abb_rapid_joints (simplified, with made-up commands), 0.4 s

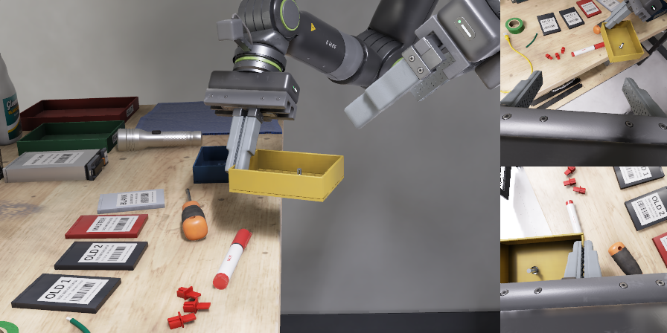R joints 16 18 99 -150 79 -16, 588 -260 106, 53 24 -81, 42 -91 0, 2. L joints 41 -1 81 48 -95 126, 616 -4 229, 14 -75 -65, -98 -18 0, 110. Torso joints 890. Camera 1096 345 356, -63 -72 -30, -74 67 -5
T_ROB_R: MoveAbsJ [16.1,17.8,99.0,-150.4,79.4,-16.3], v10, fine, tool0;
T_ROB_R: g_MoveTo 1.9;
T_ROB_L: MoveAbsJ [40.8,-1.0,81.3,48.3,-94.6,126.3], v10, fine, tool0;
T_ROB_L: g_MoveTo 109.6;
Set_torso [889.7];

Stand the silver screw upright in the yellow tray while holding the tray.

T_ROB_R: MoveAbsJ [5.5,30.3,107.7,-145.0,74.4,-4.3], v300, fine, tool0;
T_ROB_R: g_MoveTo 0.0;
T_ROB_L: MoveAbsJ [40.8,-1.0,81.2,48.2,-94.6,126.2], v10, fine, tool0;
